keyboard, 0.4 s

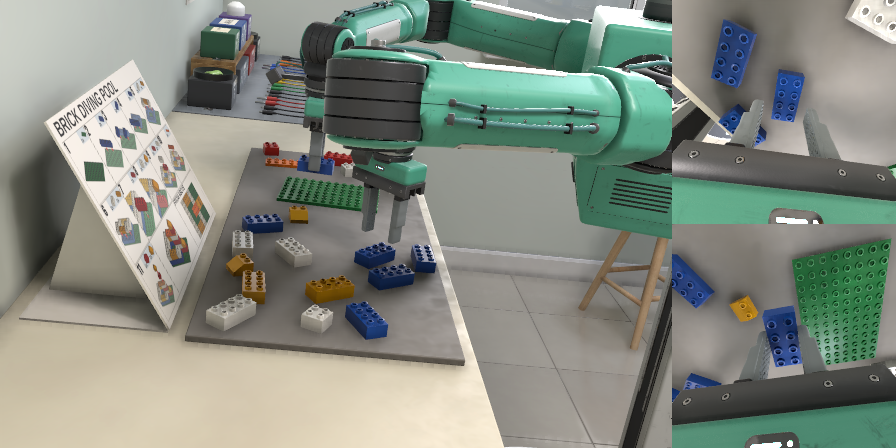R 7 417 1363, 0 100 1, 10 -1 99, 30. L 120 456 1157, 0 100 0, -71 0 71, 46. Base. Camera 523, 4 37 93, 99 -10 0

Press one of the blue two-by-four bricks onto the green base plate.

R> d81 f32 w31 q1 x9
